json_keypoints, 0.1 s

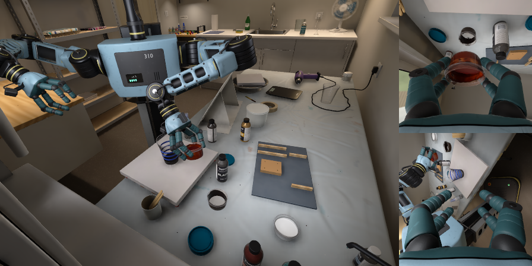R 297 -259 335, 12 69 -71, -12 -70 -70, 48, tips 18 -32 131, 19 32 131, -19 32 131, -19 -32 131. L 470 159 194, 53 41 -74, -71 69 -13, 49, tips 19 32 131, 19 -33 131, -19 -33 131, -19 32 131. Base. Camera 961 136 602, -82 8 -57, 14 99 -6
{"right": {"points": [283.1, -342.0, 420.2, 301.1, -235.0, 358.8, 293.0, -282.5, 311.1], "thumb": [18.5, -31.8, 131.3], "index": [18.6, 32.2, 130.9], "middle": [-18.6, 32.5, 131.1], "ring": [-18.6, -32.0, 131.1]}, "left": {"points": [406.4, 110.4, 282.9, 445.7, 183.0, 189.2, 494.6, 135.1, 198.0], "thumb": [18.6, 32.2, 130.7], "index": [18.6, -33.0, 131.4], "middle": [-18.6, -32.8, 131.1], "ring": [-18.6, 31.8, 131.2]}, "base": [0.0, 0.0, 0.000]}

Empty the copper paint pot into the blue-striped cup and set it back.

{"right": {"points": [283.0, -342.3, 420.1, 301.0, -235.3, 358.7, 293.0, -282.9, 310.9], "ring": [-18.6, -32.6, 130.9]}, "left": {"points": [361.1, 71.1, 293.5, 401.4, 135.0, 196.5, 438.0, 96.4, 201.1], "thumb": [18.6, 24.4, 129.7], "index": [18.6, -22.2, 129.4], "middle": [-18.6, -21.8, 129.2], "ring": [-18.6, 22.0, 129.2]}}
